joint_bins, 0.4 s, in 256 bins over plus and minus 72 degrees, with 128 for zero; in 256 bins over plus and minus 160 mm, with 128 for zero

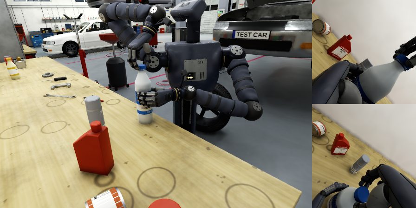R joints 16 139 33 136 123 -98 113, 285 -290 276, 0 0 -100, 44 -90 0, 37, tips 15 12 124, 24 63 125, 6 64 125, -10 40 66, -21 39 60. L joints 51 2 -83 115 -8 -30 148, 283 -291 158, -42 -91 5, -91 42 -5, 67, tips 15 1 124, 21 -82 126, 4 -80 126, -13 -83 122, -27 -82 109. Torso joints 582. Camera 1066 -280 456, -91 5 -42, 8 100 -5

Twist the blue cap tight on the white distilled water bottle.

130 127 128 126 129 126 126 91 128 128 128 128 123 128 128 130 128 128 128 128 128 128 128 129 127 128 129 130 126 128 166 128 128 128 128 131 128 128 128 128 128 133 128 128 132 128 128
